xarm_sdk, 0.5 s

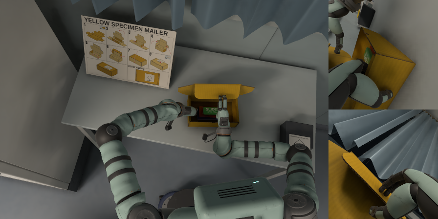R 534 -106 946, 95 -8 -31, 30 -3 95, 31, tips 13 19 104, 17 62 105, 3 64 105. L 536 21 829, 37 -4 -93, 6 100 -2, 4, tips 13 -33 103, 16 -49 104, 4 -50 105. Base. Camera 94 168 2070, 35 -3 -94, -7 -100 0
right.set_servo_cartesian([534.3, -105.5, 946.5, 107.8, 0.0, 84.9])
right.set_gripper_position(332)
right.move_thumb(12.8, 19.0, 104.3)
right.move_index(17.2, 62.0, 104.5)
right.move_middle(2.9, 64.1, 104.6)
left.set_servo_cartesian([536.4, 20.6, 828.5, -179.0, 21.7, 176.9])
left.set_gripper_position(42)
left.move_thumb(12.6, -32.6, 102.8)
left.move_index(15.7, -48.7, 104.0)
left.move_middle(4.0, -49.6, 104.6)
base.move(0.0, 0.0, 0.0)

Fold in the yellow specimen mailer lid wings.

right.set_servo_cartesian([521.4, -104.1, 999.4, 104.9, -0.1, 85.0])
right.set_gripper_position(373)
right.move_thumb(12.8, 15.1, 104.3)
right.move_index(18.2, 63.1, 105.4)
right.move_middle(3.1, 63.2, 105.4)
left.set_servo_cartesian([537.1, 20.6, 830.2, -178.9, 21.7, 176.9])
left.set_gripper_position(58)
left.move_thumb(12.8, -31.0, 102.9)
left.move_index(15.7, -49.9, 104.5)
left.move_middle(4.5, -50.9, 104.4)
base.move(0.1, 0.0, 0.0)
